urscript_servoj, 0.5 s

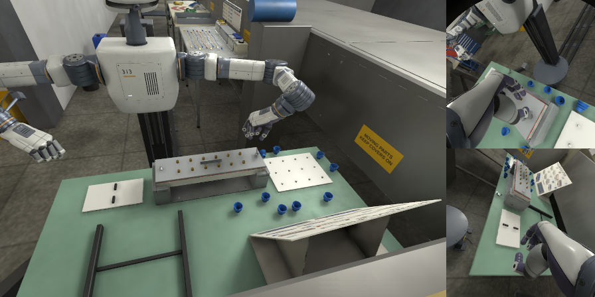R joints 80 88 -73 123 115 -66 -38, 400 -295 171, -1 0 -100, 34 94 -1, 10, tips 18 29 106, 18 65 108, 7 44 74, -10 40 66, -22 39 59. L joints 88 76 -78 91 127 -106 -96, 422 400 190, 0 0 -100, 50 87 0, 24, tips 15 -27 124, 24 -66 125, 6 -66 125, -10 -40 66, -21 -39 60. Torso joints 633. Base. Camera 1026 97 690, -73 21 -65, 24 97 5
servoj([1.3923, 1.5338, -1.2682, 2.1444, 2.0155, -1.1565, -0.6709]) # right
rq_move(229) # right
set_thumb([0.018, 0.029, 0.106]) # right
set_index([0.018, 0.065, 0.108]) # right
set_middle([0.007, 0.044, 0.074]) # right
set_ring([-0.010, 0.040, 0.066]) # right
set_little([-0.022, 0.039, 0.059]) # right
servoj([1.5369, 1.3183, -1.3687, 1.5957, 2.2195, -1.8545, -1.6682]) # left
rq_move(191) # left
set_thumb([0.015, -0.027, 0.124]) # left
set_index([0.024, -0.066, 0.125]) # left
set_middle([0.006, -0.066, 0.125]) # left
set_ring([-0.010, -0.040, 0.066]) # left
set_little([-0.021, -0.039, 0.060]) # left
set_torso([0.633])
set_base([0.000, 0.000, 0.0000])

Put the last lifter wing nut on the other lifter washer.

servoj([1.3909, 1.5278, -1.2696, 2.1379, 2.0131, -1.1561, -0.6714]) # right
set_index([0.018, 0.064, 0.108]) # right
set_middle([0.007, 0.043, 0.073]) # right
set_little([-0.021, 0.039, 0.059]) # right
servoj([1.5356, 1.3124, -1.3699, 1.5875, 2.2173, -1.8543, -1.6709]) # left
rq_move(190) # left
set_index([0.024, -0.067, 0.125]) # left
set_middle([0.006, -0.067, 0.125]) # left
set_base([-0.060, 0.000, 0.0000])
